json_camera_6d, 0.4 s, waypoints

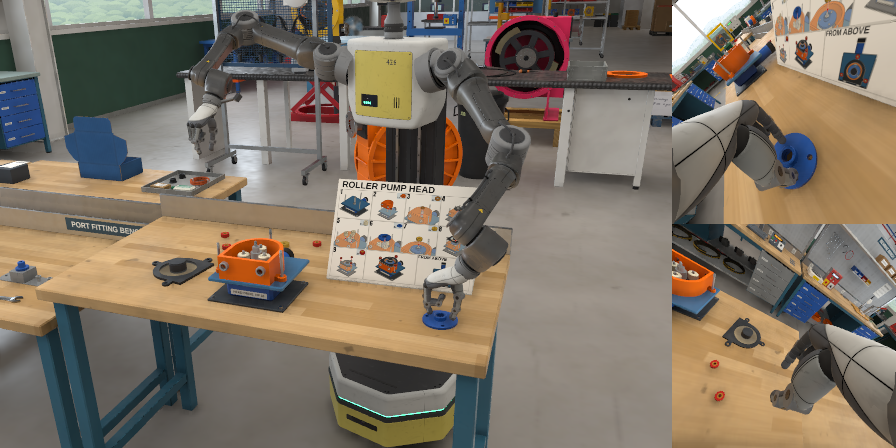R -439 -254 2044, 2 93 36, -57 31 -76, 23, tips 14 23 134, 17 79 135, 7 46 80, -11 44 71. L 267 223 1543, 2 93 37, 88 15 -44, 27, tips 14 -21 134, 16 -81 135, 7 -47 80, -11 -43 71. Base. Camera 1638, -2 -93 -35
{"right": {"position": [-0.439, -0.254, 2.044], "rotation": [0.819, 0.188, -0.543, -0.574, 0.305, -0.760], "gripper": 0.023, "thumb": [0.014, 0.023, 0.134], "index": [0.017, 0.079, 0.135], "middle": [0.007, 0.046, 0.080], "ring": [-0.011, 0.044, 0.071]}, "left": {"position": [0.267, 0.223, 1.543], "rotation": [0.470, -0.333, 0.818, 0.882, 0.153, -0.445], "gripper": 0.027, "thumb": [0.014, -0.021, 0.134], "index": [0.016, -0.081, 0.135], "middle": [0.007, -0.047, 0.080], "ring": [-0.011, -0.043, 0.071]}, "base": [0.000, 0.000, 0.000]}

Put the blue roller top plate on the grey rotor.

{"right": {"position": [-0.439, -0.254, 2.045], "rotation": [0.814, 0.190, -0.548, -0.580, 0.305, -0.756], "gripper": 0.022, "thumb": [0.014, 0.023, 0.134], "index": [0.016, 0.078, 0.135], "middle": [0.006, 0.047, 0.080], "ring": [-0.011, 0.043, 0.072]}, "left": {"position": [0.267, 0.227, 1.544], "rotation": [0.464, -0.322, 0.826, 0.886, 0.143, -0.442], "gripper": 0.027, "thumb": [0.013, -0.022, 0.134], "index": [0.016, -0.081, 0.135], "middle": [0.007, -0.048, 0.078], "ring": [-0.011, -0.043, 0.071]}, "base": [0.000, 0.000, 0.000]}
